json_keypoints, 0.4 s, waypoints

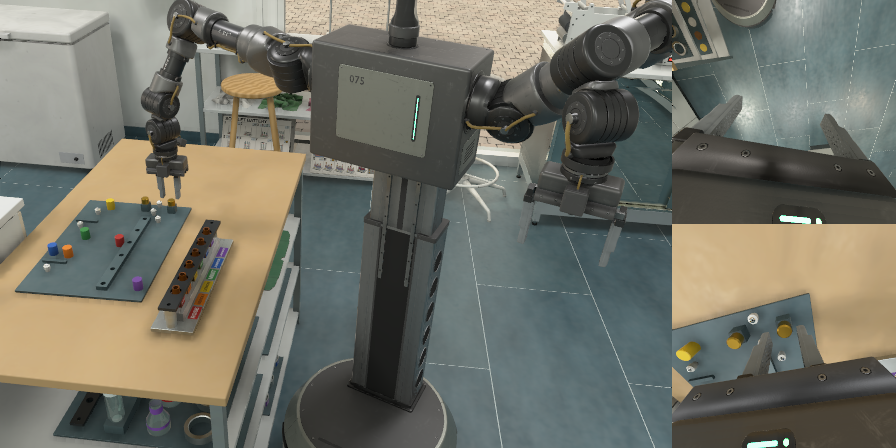R 68 -682 70, 0 0 -100, -37 93 0, 35. L 436 436 481, 0 0 -100, 0 100 0, 110. Base. Camera 1307 474 990, -77 -37 -52, -46 89 4
{"right": {"points": [68.3, -682.0, 190.2, 78.6, -707.3, 70.2, 57.9, -655.9, 70.3]}, "left": {"points": [436.0, 436.3, 601.1, 436.0, 501.2, 481.1, 436.0, 371.2, 481.2]}, "base": [0.0, 0.0, 0.000]}

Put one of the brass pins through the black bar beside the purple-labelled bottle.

{"right": {"points": [68.5, -681.2, 168.0, 78.5, -706.8, 47.9, 58.0, -655.3, 48.0]}, "left": {"points": [435.7, 436.6, 601.1, 435.7, 501.4, 481.0, 435.7, 371.4, 481.2]}}
